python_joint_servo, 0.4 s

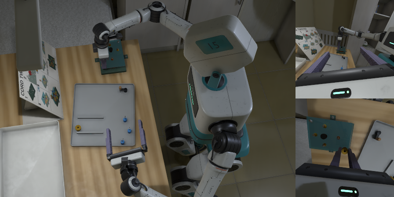R joints 74 54 -68 86 -100 98 -154, 509 -349 64, 0 0 -100, -7 100 0, 27. L joints 30 45 -14 105 -53 72 -37, 438 108 259, 2 -99 -10, -94 -6 33, 128. Torso joints 309. Base. Camera 491 847 1814, -9 -49 -87, -99 10 5
right.servo_j([1.291, 0.937, -1.194, 1.504, -1.748, 1.713, -2.689])
right.gripper.move(0.027)
left.servo_j([0.531, 0.781, -0.248, 1.830, -0.929, 1.251, -0.646])
left.gripper.move(0.128)
torso.move(0.309)
base.move(0.000, 0.000, 0.000)

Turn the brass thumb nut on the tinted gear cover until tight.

right.servo_j([1.263, 0.929, -1.149, 1.500, -1.765, 1.732, -1.814])
right.gripper.move(0.022)
